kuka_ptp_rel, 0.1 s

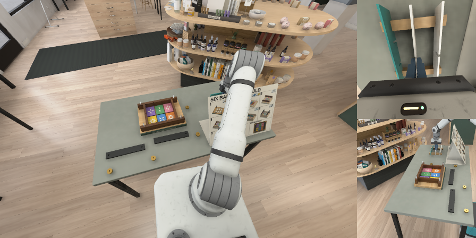R joints 28 57 74 0 49 57, 643 -314 863, 0 0 -100, -100 -8 0, 3. Torso joints 540. Base. Camera -3 137 1563, 59 -11 -80, -18 -98 0

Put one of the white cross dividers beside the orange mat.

PTP_REL {A1 -0.07, A2 -1.48, A3 0.34, A4 -0.03, A5 1.18, A6 -0.41}
GRIP(0.1)
